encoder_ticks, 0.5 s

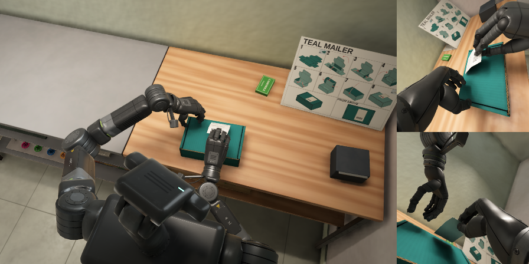R joints 6 13 -48 114 -81 -47 79, 461 -22 936, 91 5 -40, 40 3 91, 0, tips 16 40 124, 21 51 125, 5 51 125, -13 47 121, -27 49 110. L joints 55 33 -52 99 63 -71 0, 501 82 903, -3 -3 -100, -63 78 0, 40, tips 15 -19 124, 21 -74 125, 4 -74 125, -13 -75 122, -27 -76 109. Torso joints 295. Base. Camera -85 -153 1969, 45 16 -88, 28 -96 -4
2116,2191,1499,3341,1124,1515,2949,0,16,40,124,21,51,125,5,51,125,-13,47,121,-27,49,110,2675,2428,1459,3174,2768,1242,2046,40,15,-19,124,21,-74,125,4,-74,125,-13,-75,122,-27,-76,109,295,0,0,2048

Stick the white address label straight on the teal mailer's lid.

2104,2187,1500,3329,1130,1511,2950,0,16,51,120,21,44,122,5,47,123,-13,47,121,-27,49,110,2675,2428,1459,3174,2768,1243,2046,40,15,-19,124,21,-74,125,4,-74,125,-13,-75,122,-27,-76,109,295,0,0,2048
